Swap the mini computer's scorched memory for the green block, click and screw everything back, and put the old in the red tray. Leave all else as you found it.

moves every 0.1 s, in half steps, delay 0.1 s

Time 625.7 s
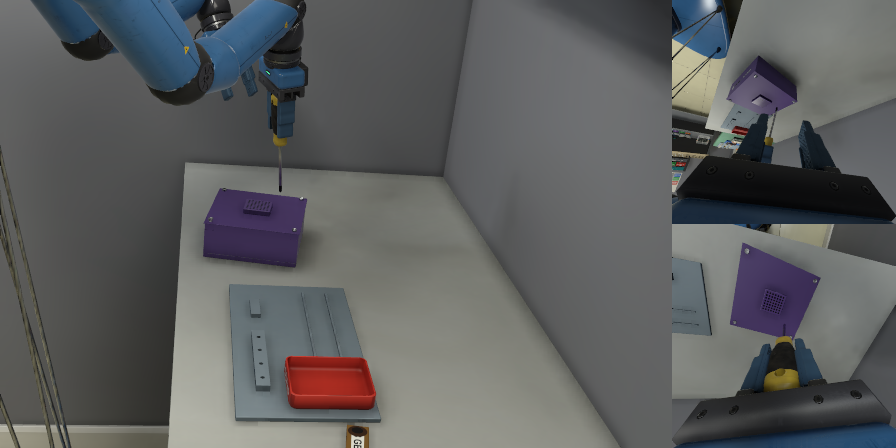C523 R490628642506599514445491583032e455585562 L469625683540580455582491557044e403592643

R465500461493392486500
R464500463494392484500
R464500463494392484500
R464500463493392486500
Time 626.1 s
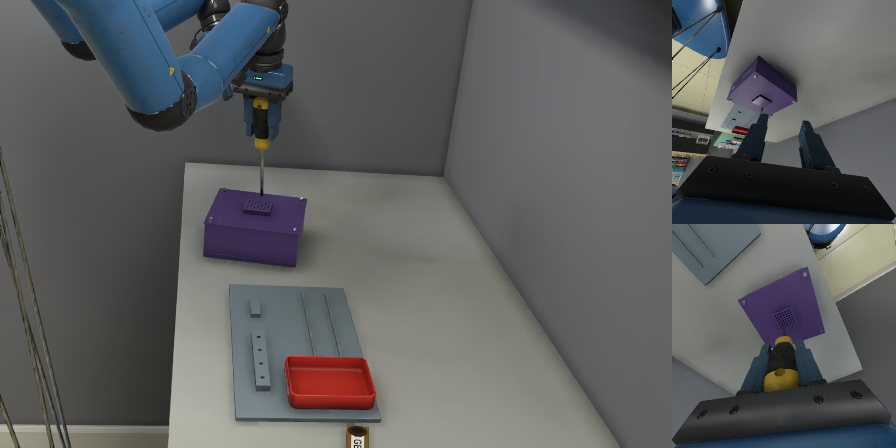C523 R482628634505599514401503517032e450593555 L469625683540580455582491557044e403592643

R463498464493392486500
R464498467495392487500
R466498468495392487500
R469500471496392485500
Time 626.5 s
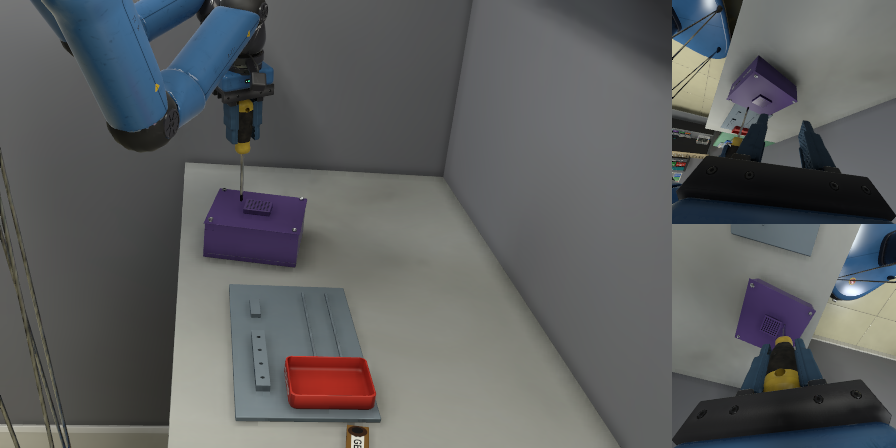C523 R474628626505599514421512439032e445598548 L469625683540580455582491557044e403592643

R470500474496392485500
R471498477495392487500
R474498480493392486500
R479500484496392485500
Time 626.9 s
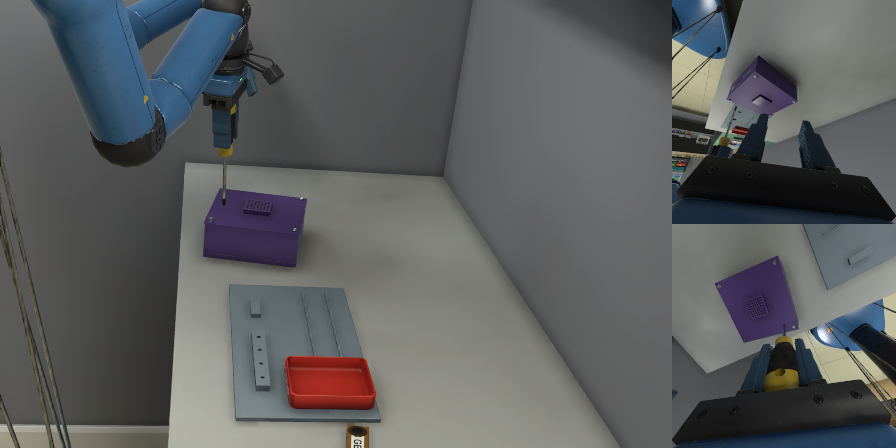C523 R468628620504599514493514401032e442602542 L469625683540580455582491557044e403592643

R481498488496392485500
R484498491495392487500
R489500495497400488500
R496500498499438493500
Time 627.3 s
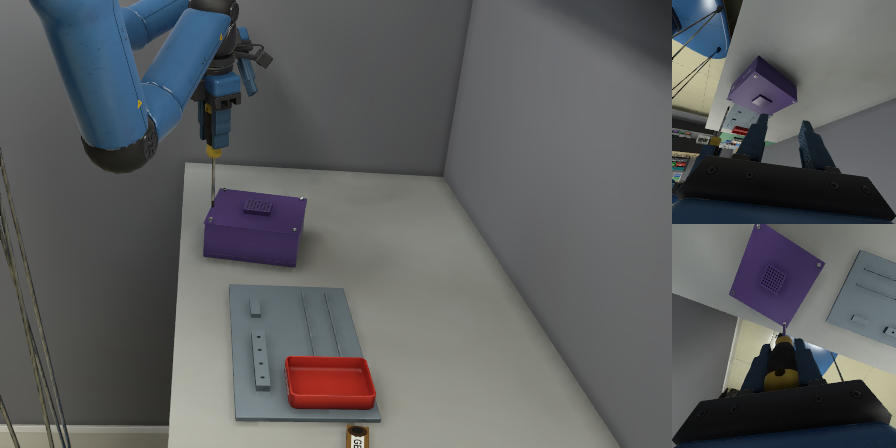C523 R463628617504599513569507428032e440603540 L469625683540580455582491557044e403592643

hold
R500498500
R500500500500500500500
hold
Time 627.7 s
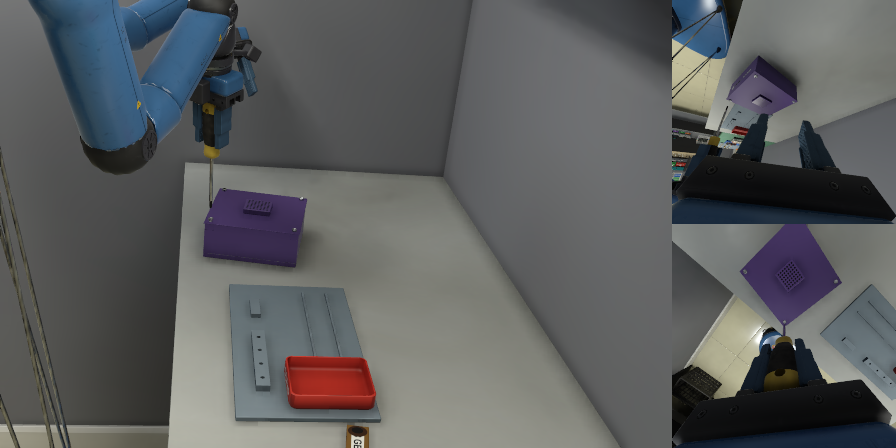C523 R463628617503599514586504449032e440603540 L469625683540580455582491557044e403592643

hold
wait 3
R500510500499500497500
R499522502
R499526502
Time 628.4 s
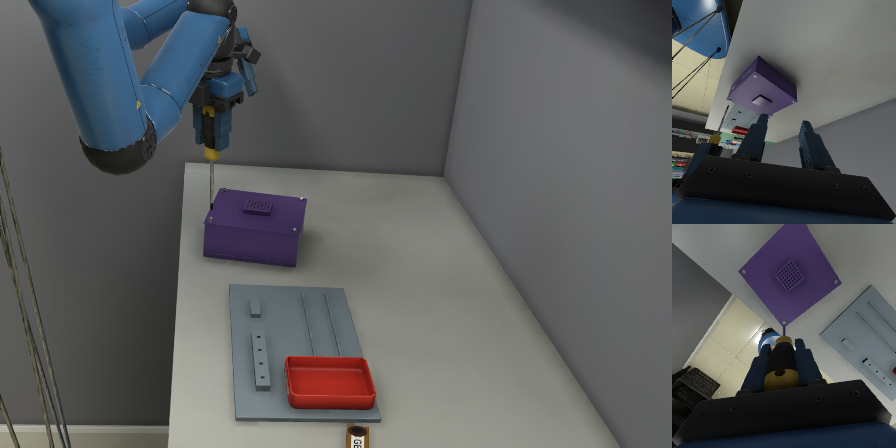C523 R463630617504599513586503449032e440603540 L469625683540580455582491557044e403592643

R501522503502510501500
R502514501504550506500
R503504499504586511500
R503502499503564508500
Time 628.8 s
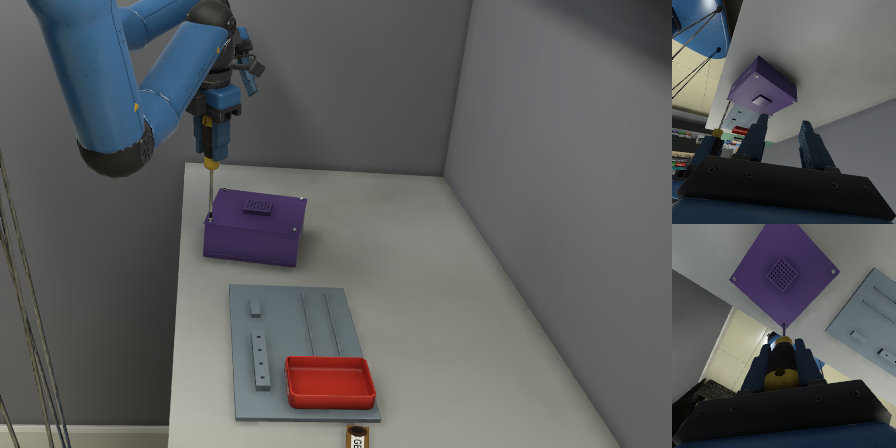C523 R463634618504599514570507429032e439604538 L469625683540580455582491557044e403592643

R501500498501522503500
hold
hold
R501500498501550507500
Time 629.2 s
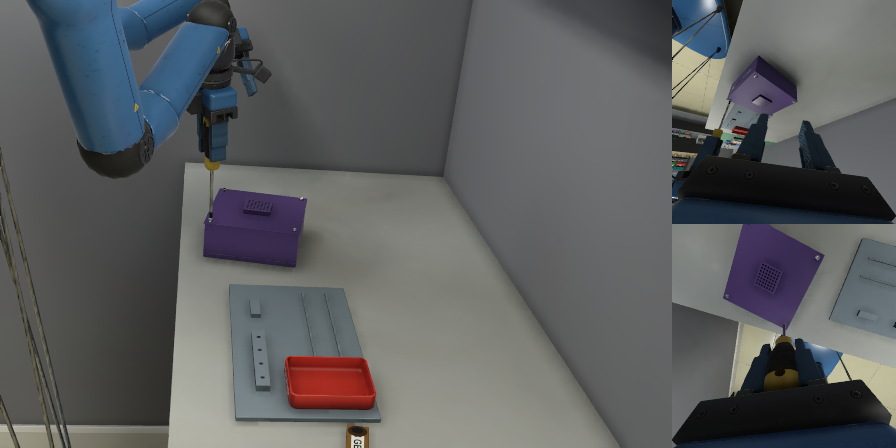C523 R463634618504599514555509417032e439604538 L469625683540580455582491557044e403592643

R502502496503598512500
R502502494504614515500
R501502494504616515500
R501502494504616515500
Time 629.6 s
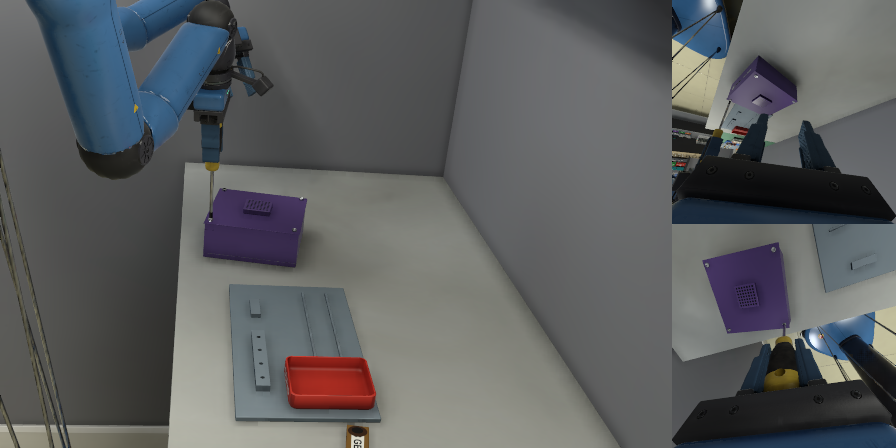C523 R464634617504599514488514402032e439604538 L469625683540580455582491557044e403592643

R498502495504616515500
R498502495503618514500
R497502497502618516500
R497502497504616517500
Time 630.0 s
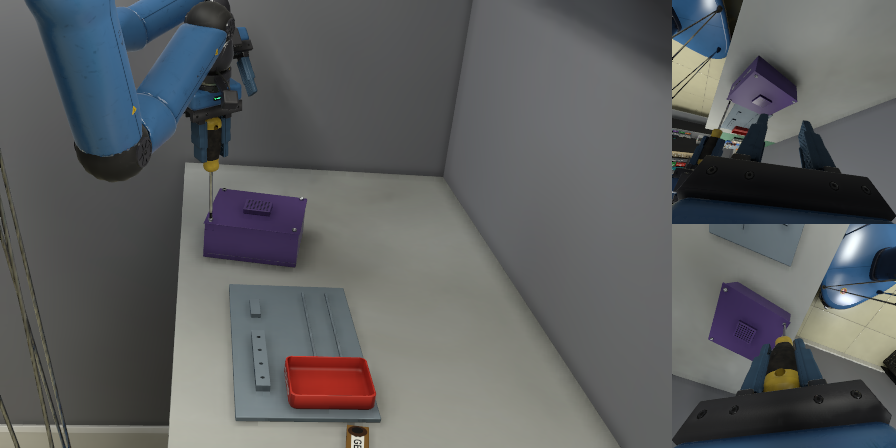C523 R463634616505599514415511448032e439605536 L469625683540580455582491557044e403592643

R497502497504616517500
R496502498504616517500
R494502499502616516500
R496502500502616516500
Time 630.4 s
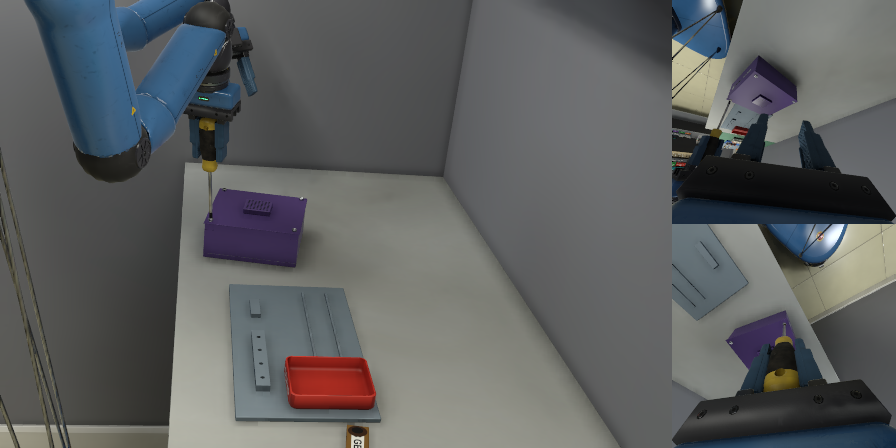C523 R462634616504599514406499533032e438605536 L469625683540580455582491557044e403592643

R496502500504616517500
R496502500504616517500
R497500503504616517500
R498500504504616517500
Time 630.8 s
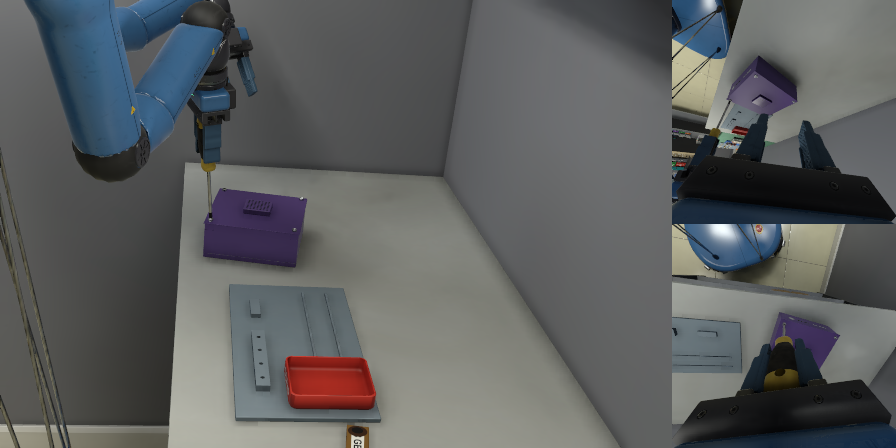C523 R462634617505599514466488593032e438605536 L469625683540580455582491557044e403592643

R498500504504618517500
R498500504504618517500
R501500503504616517500
R501500503505616518500
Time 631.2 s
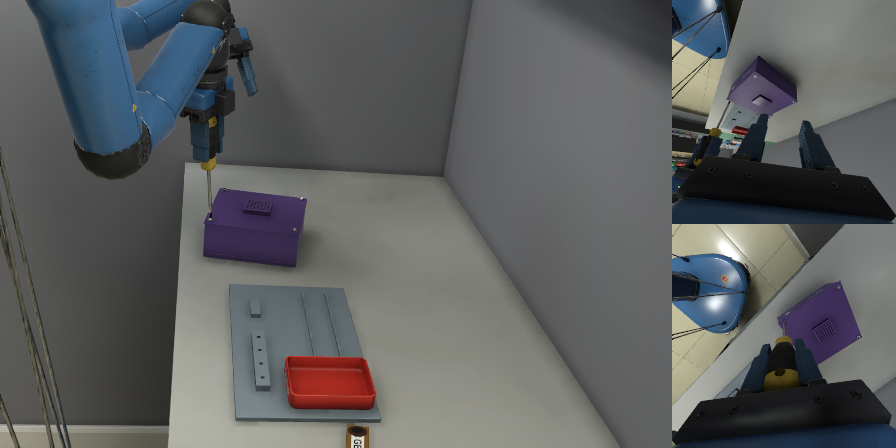C523 R462634618505599513553486584032e438604538 L469625683540580455582491557044e403592643

R504500502506616516500
R504500502504616515500
R504498502504608515500
R501490498503562508500
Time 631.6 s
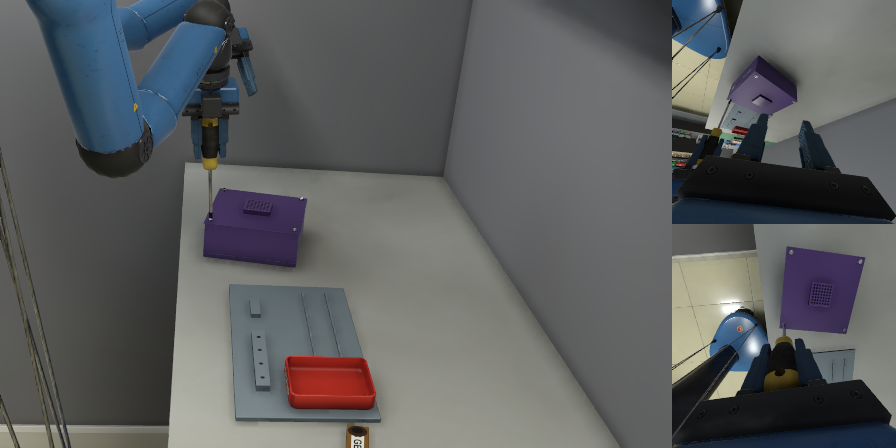C523 R462634618505599513599494513032e439604538 L469625683540580455582491557044e403592643

R499482497500506500500
R497484497497448492500
R494492498497408488500
R494498498495392487500
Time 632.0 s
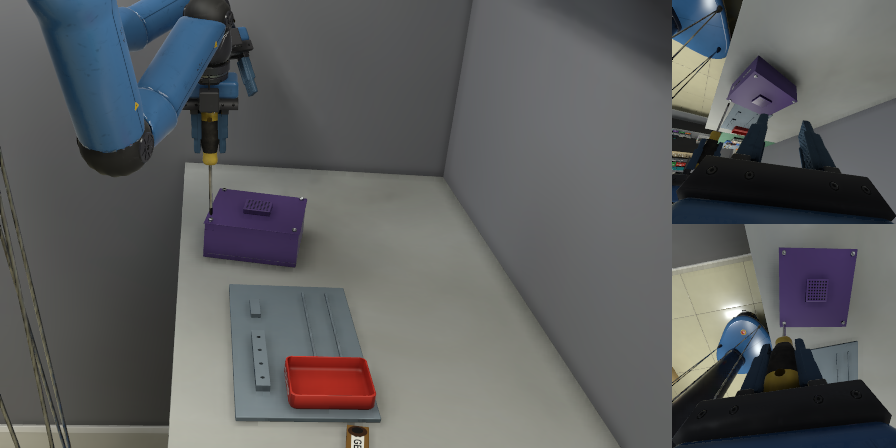C523 R462631618505599513597492523032e439604539 L469625683540580455582491557044e403592643

R497500497495390487500
R497500497496390485500
R497500497496388485500
R500500496494388484500
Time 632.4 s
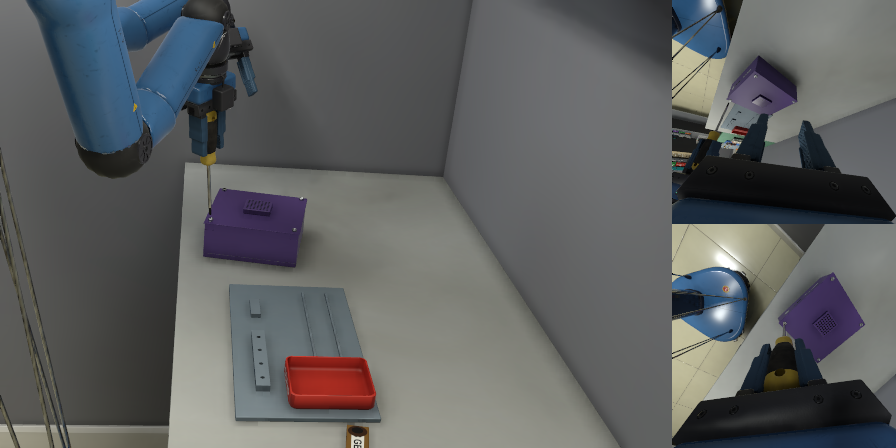C523 R461631617505599514547486587032e438604538 L469625683540580455582491557044e403592643

R501500494494388484500
R500500496495388487500
R502500496495390487500
R502498496496390485500
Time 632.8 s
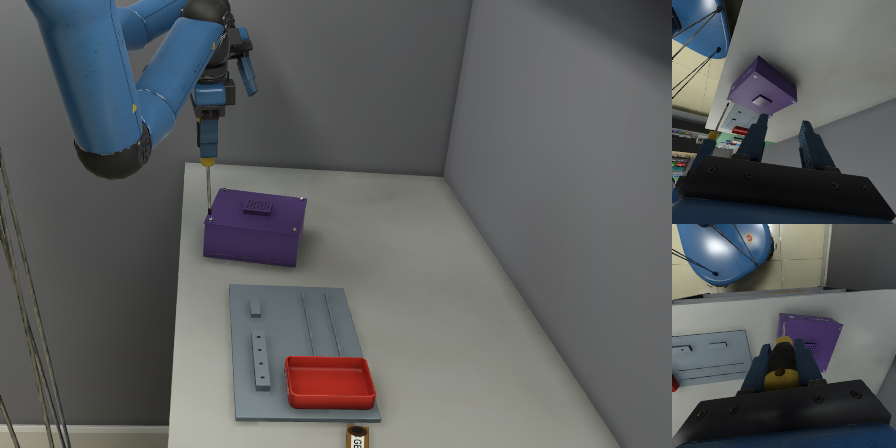C523 R461632616504599513464489593032e438604538 L469625683540580455582491557044e403592643

R502498496496388485500
R503500497496388485500
R505500498496388485500
R504498500494388484500
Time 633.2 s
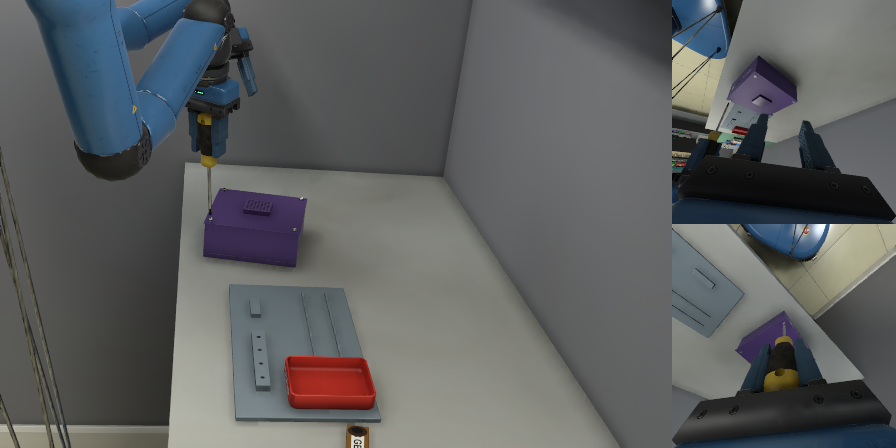C523 R462632615504599513406499534032e439605537 L469625683540580455582491557044e403592643

R504498500494388484500
R504498502496388485500
R504500502496388485500
R504500502496390485500
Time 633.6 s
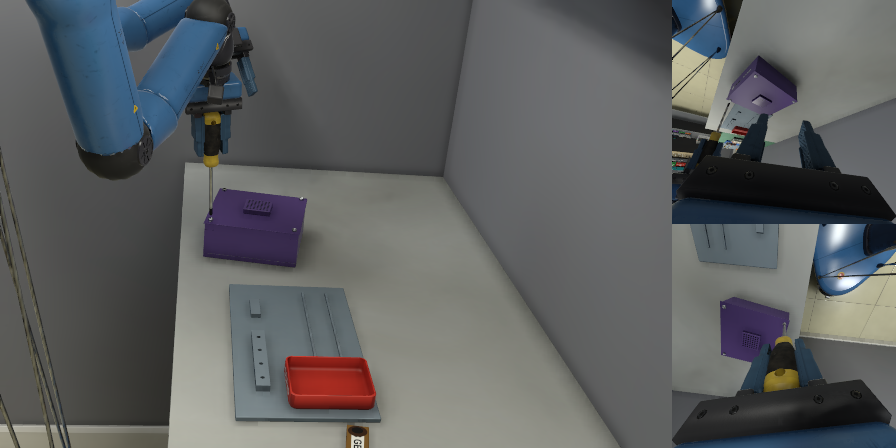C523 R463632616504599513413510452032e439604537 L469625683540580455582491557044e403592643

R503498503496390485500
R500498504496388485500
R500500504496394485500
R501508503498430490500
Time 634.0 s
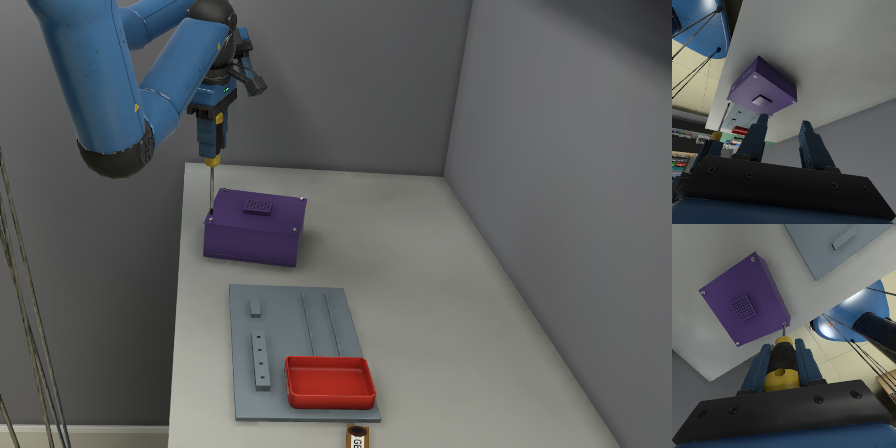C523 R464632617504599513479514403032e439604538 L469625683540580455582491557044e403592643

R499516502499476497500
R499512497502538505500
R500504496504588511500
R500502496503610514500
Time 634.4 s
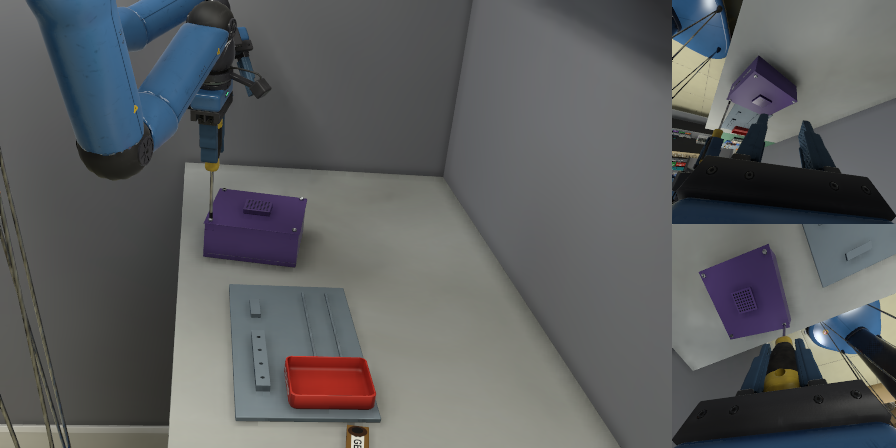C523 R463634617504599514478515404032e439604537 L469625683540580455582491557044e403592643

R500502496503614514500
R498502495504614515500
R498502495504614515500
R497502497503614514500
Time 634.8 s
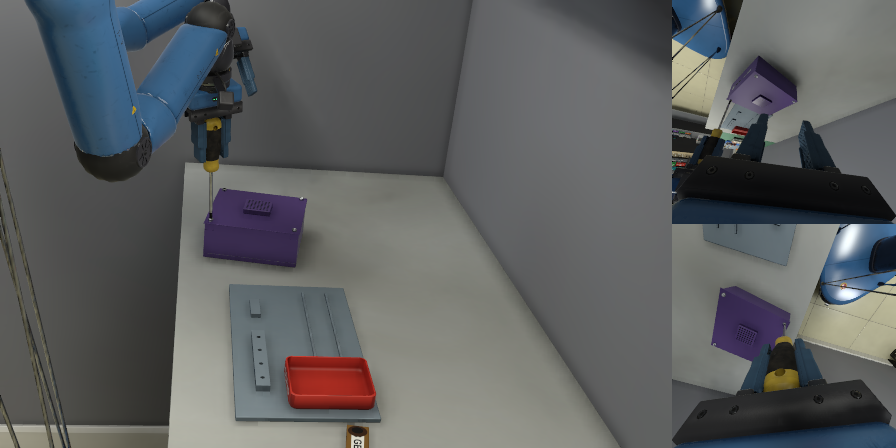C523 R463634616504599514412510455032e439605536 L469625683540580455582491557044e403592643

R496502498503614514500
R496502498504614515500
R496502498504614517500
R496502500504614517500
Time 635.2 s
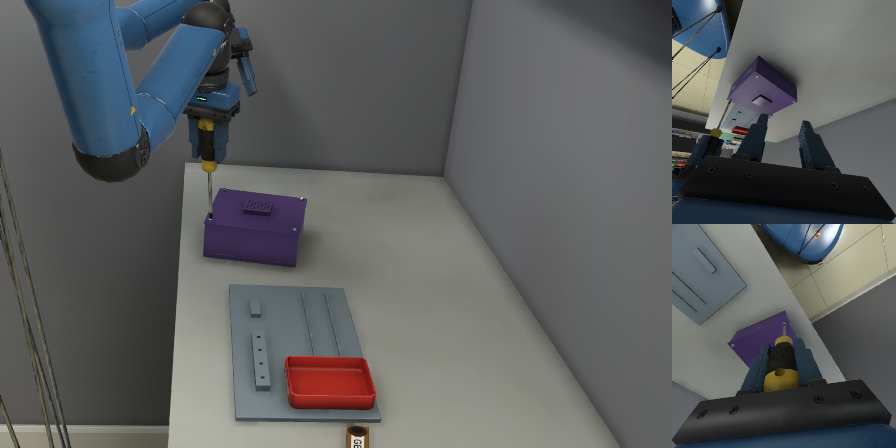C523 R462634616505599514408499538032e438605536 L469625683540580455582491557044e403592643

R496500500502614516500
R497500503504614517500
R497500503504614517500
R497500503504614515500
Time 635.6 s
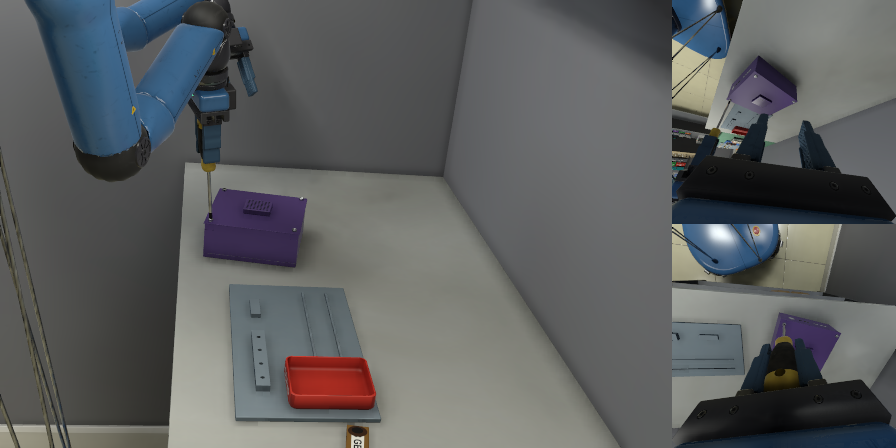C523 R462634617504599514470488595032e438605537 L469625683540580455582491557044e403592643

R498500504504614515500
R501500503504614517500
R501500503504614517500
R502500501504614515500
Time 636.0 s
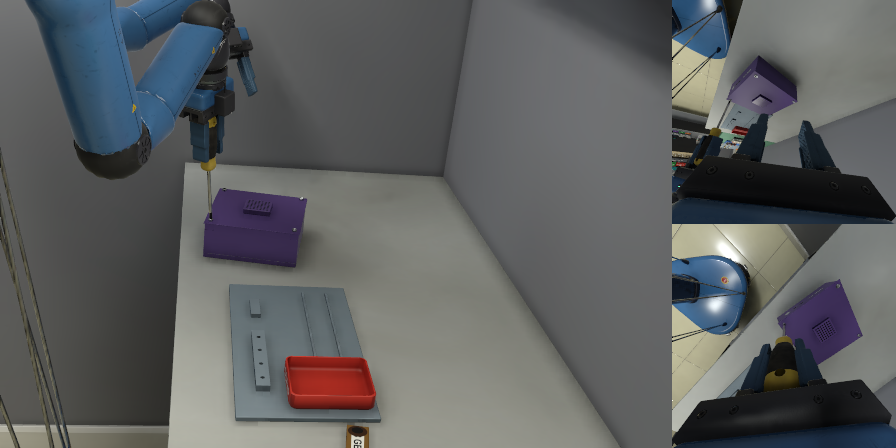C523 R462634618505599514554486583032e438604538 L469625683540580455582491557044e403592643

R504500502504614515500
R504500502506614516500
R504500500504608515500
R503500499502566510500
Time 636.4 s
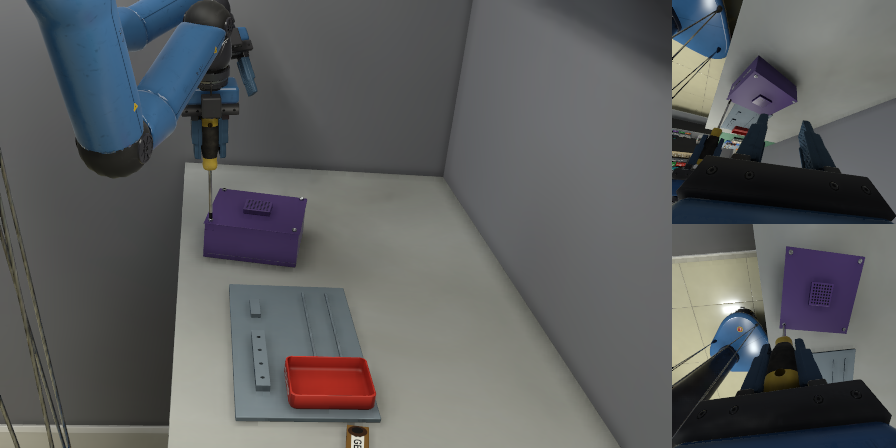C523 R462634618505599513599494512032e439604538 L469625683540580455582491557044e403592643

R500500500501522503500
R498500499500504500500
hold
hold
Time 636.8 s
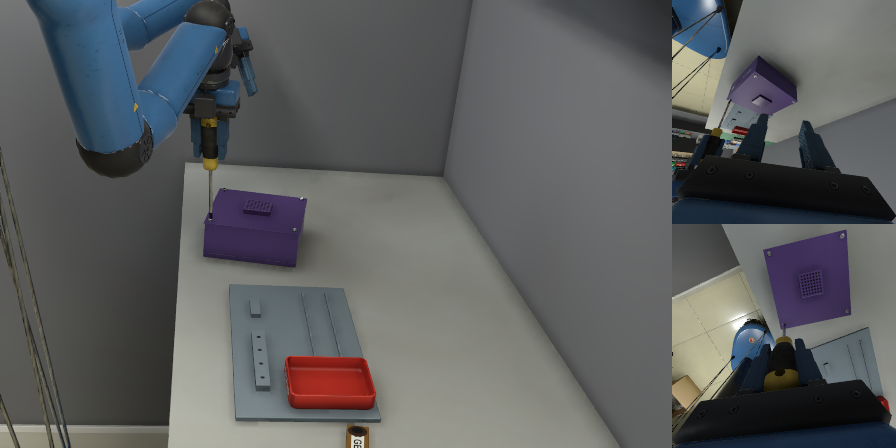C523 R462634618505599514600496492032e439604538 L469625683540580455582491557044e403592643

R498490499498494499500
R499482497499482497500
R499484497497444492500
R496492498496408489500
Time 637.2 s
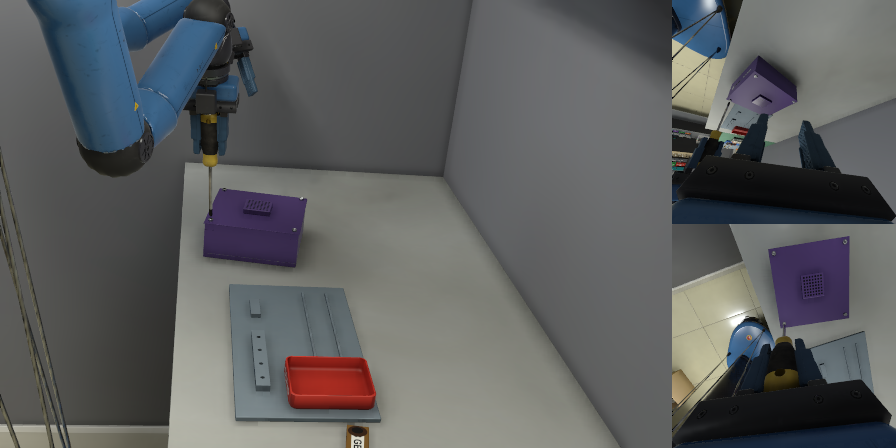C523 R462632618505599513600495504032e439604539 L469625683540580455582491557044e403592643

R494498498495392487500
R495500496496390485500
R497500497496390485500
R497500497496388485500
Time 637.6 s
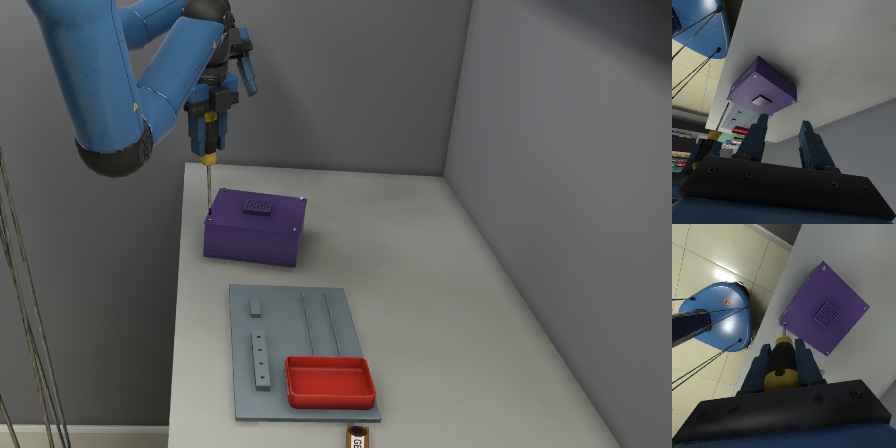C523 R461632617505599513565487575032e439604538 L469625683540580455582491557044e403592643

R498500495496388485500
R500500496494388484500
R502498496494388484500
R502498496495388487500
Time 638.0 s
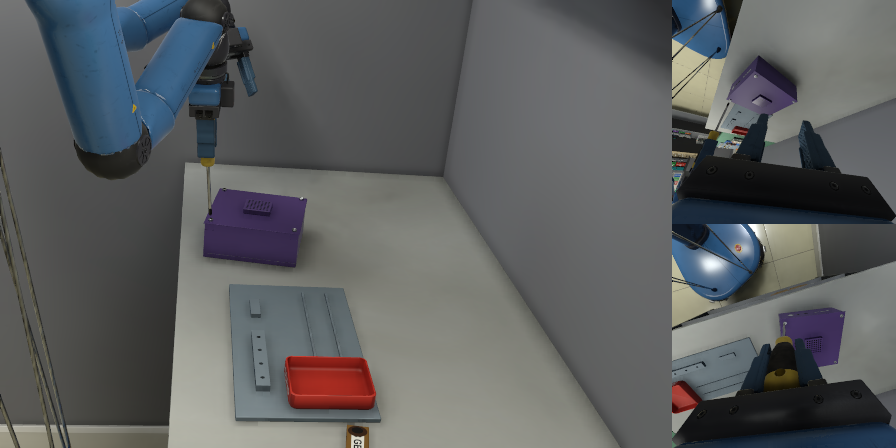C523 R461632616505599513484488598032e438604538 L469625683540580455582491557044e403592643

R502500494495390487500
R502500494496388485500
R503500497496388485500
R504498500494388484500
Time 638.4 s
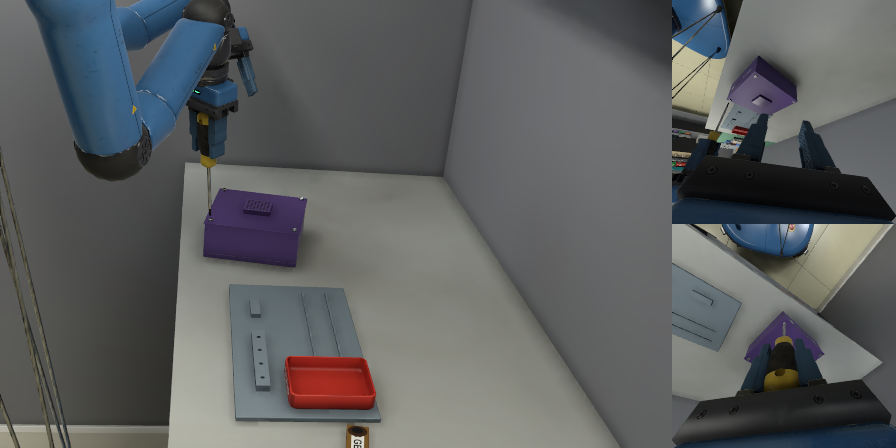C523 R462632615504599513415496553032e438605537 L469625683540580455582491557044e403592643

R504498500494388484500
R504500500496388485500
R504500502496390485500
R504498502496390485500
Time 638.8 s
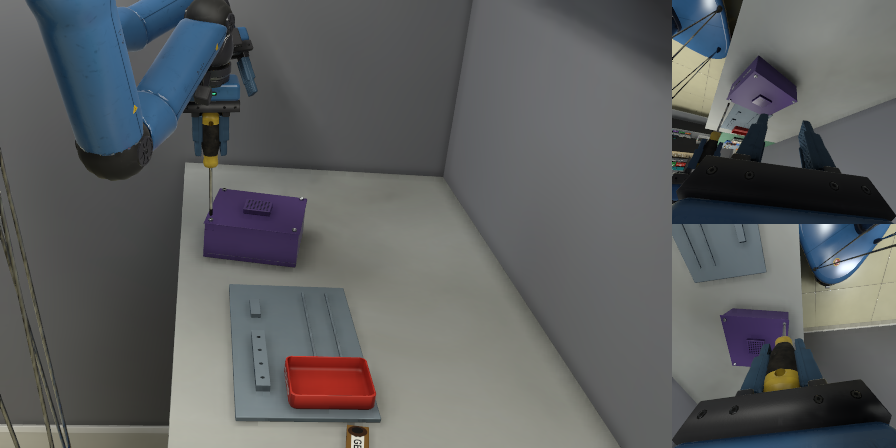C523 R463632616504599513405508471032e439604537 L469625683540580455582491557044e403592643

R504498502496388485500
R501498503496388485500
R500498504496388485500
R500500504496396485500
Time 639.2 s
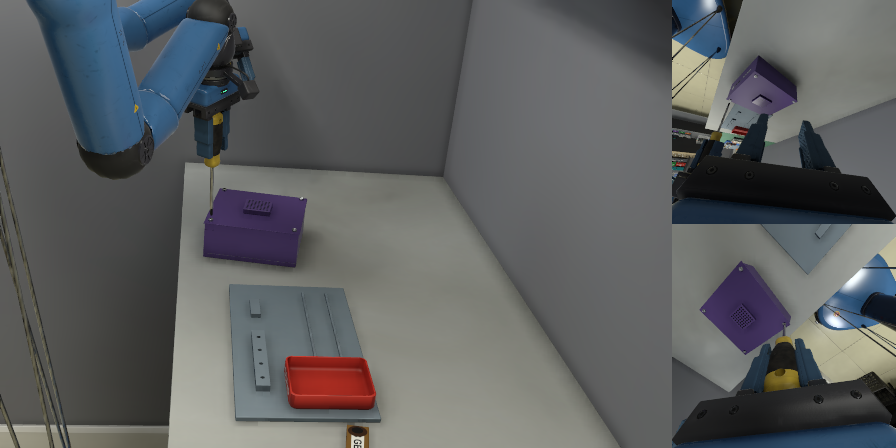C523 R463632616504599513460514410032e439604538 L469625683540580455582491557044e403592643

R501510503498430490500
R501516503499476497500
R501512498502538505500
R500504496504588511500
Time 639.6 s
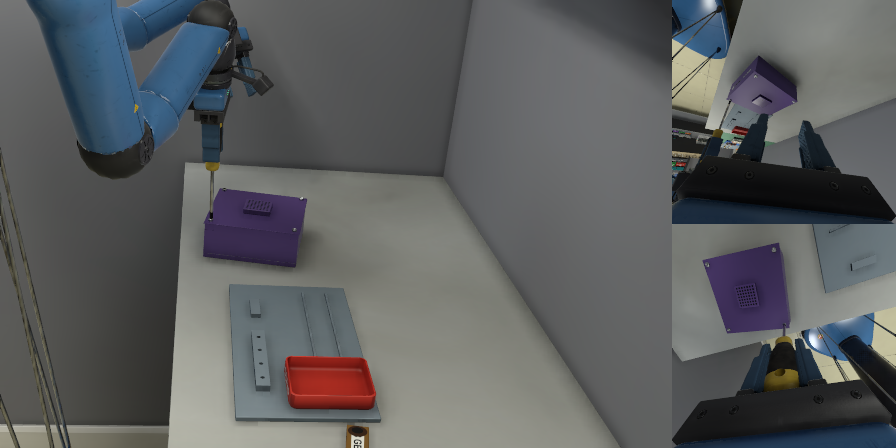C523 R464634617504599513496514401032e439604538 L469625683540580455582491557044e403592643

R498502495505610513500
R498502495504614515500
R497502497504614515500
R497502497502614516500
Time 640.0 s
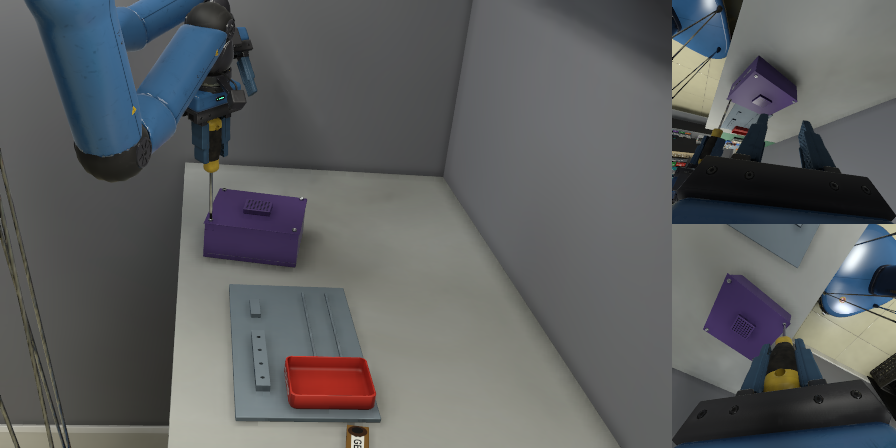C523 R463634616505599514424513437032e439605536 L469625683540580455582491557044e403592643

R497502497504614517500
R497502497504614515500
R496502498503614514500
R496502500502614516500
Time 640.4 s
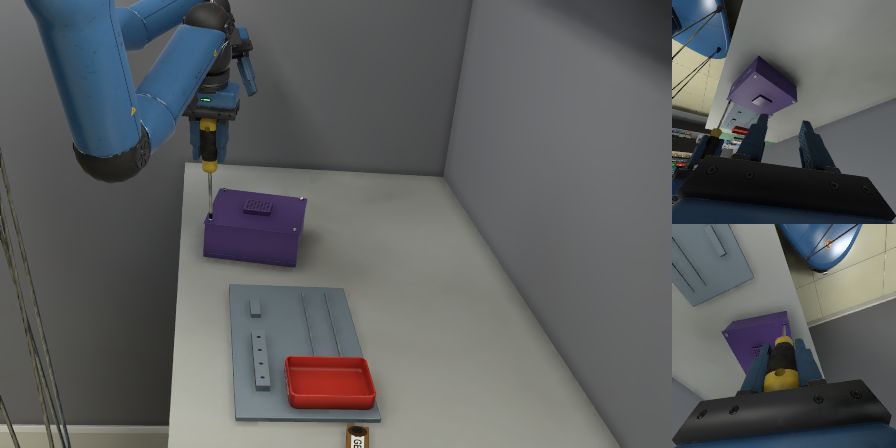C523 R462634616505599514402502518032e438605536 L469625683540580455582491557044e403592643

R496502500504614517500
R496502500504614515500
R497500501504614517500
R498500504504614517500
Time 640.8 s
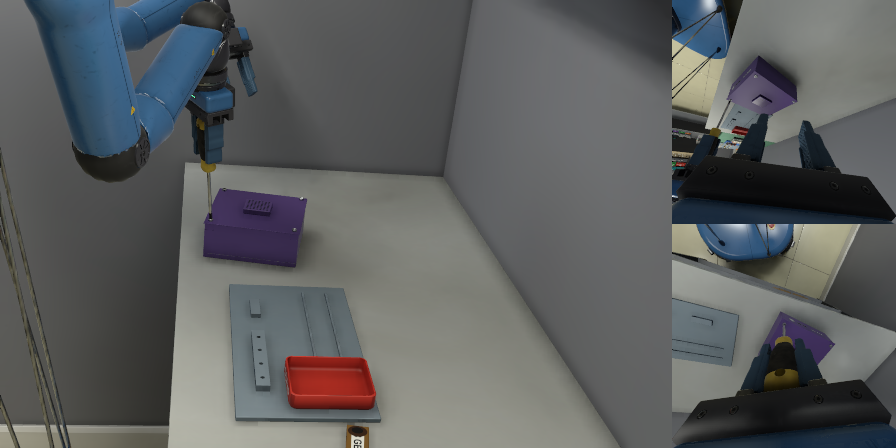C523 R462634616505599514450490586032e438605536 L469625683540580455582491557044e403592643

R498500504504614517500
R498500504504614515500
R499500502504614515500
R501500503504614515500
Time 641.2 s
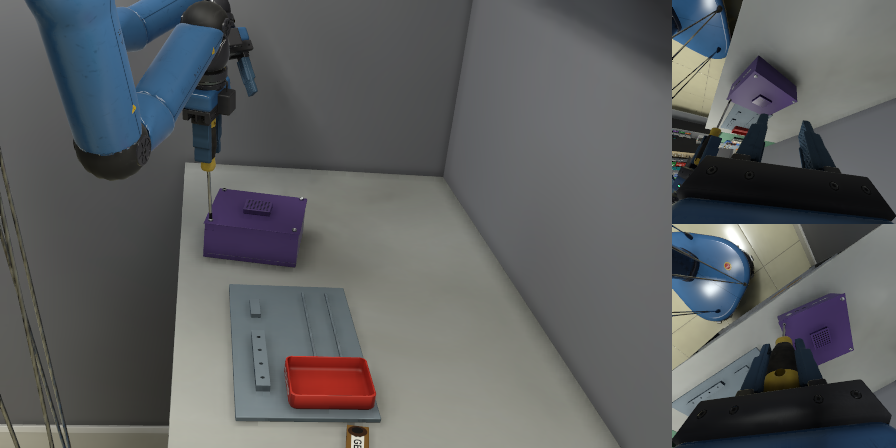C523 R461634617505599514535485593032e438605537 L469625683540580455582491557044e403592643

R503500503504614517500
R504500502504614517500
R504500502506614516500
R503500499505606513500
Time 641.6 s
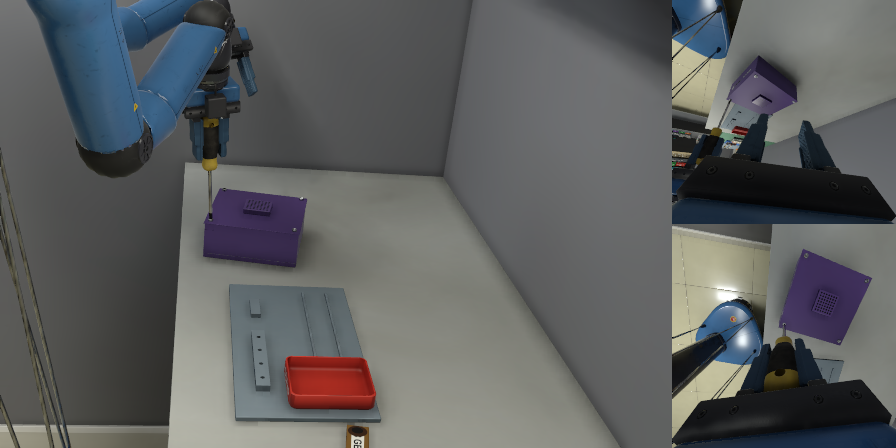C523 R462634618504599513594491532032e439604538 L469625683540580455582491557044e403592643

R501490498503560508500
R499482497500506500500
R496484498497450492500
R496492498495408487500
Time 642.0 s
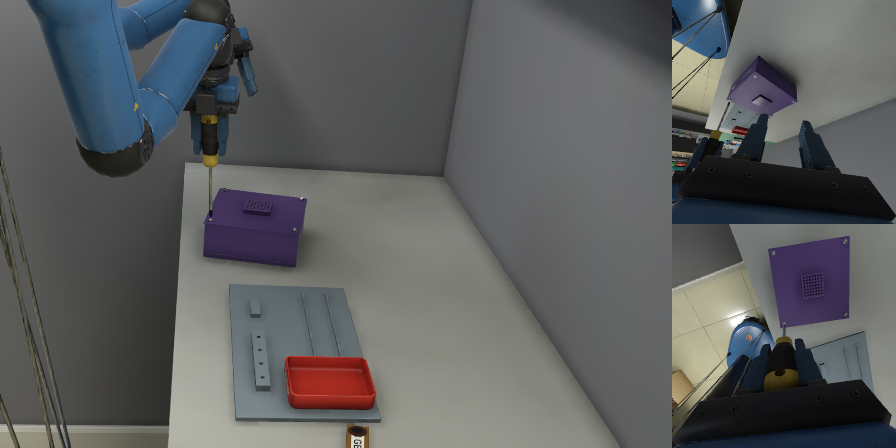C523 R462632618505599513600495504032e439604539 L469625683540580455582491557044e403592643

R496498498495390487500
R497500497495388487500
R497500497496388485500
R497498497496388485500
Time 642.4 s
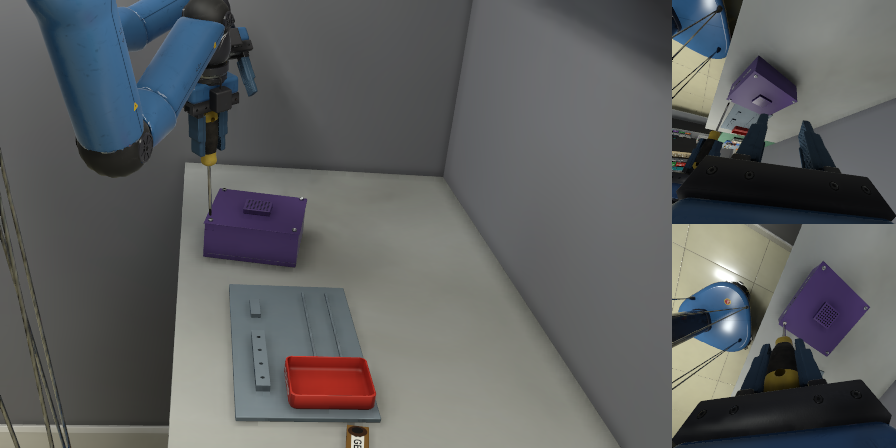C523 R462632617504599513564487576032e439604539 L469625683540580455582491557044e403592643

R498500495496390485500
R499500493495390487500
R501500494493388486500
R502500496494388484500
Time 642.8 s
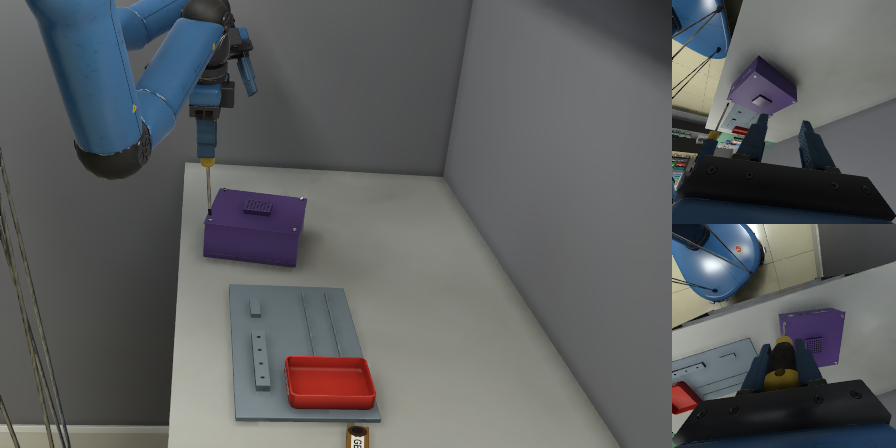C523 R461632616504599513485488598032e438604537 L469625683540580455582491557044e403592643

R502500496496388485500
R503498497496388485500
R503498497496390485500
R503498499496390485500
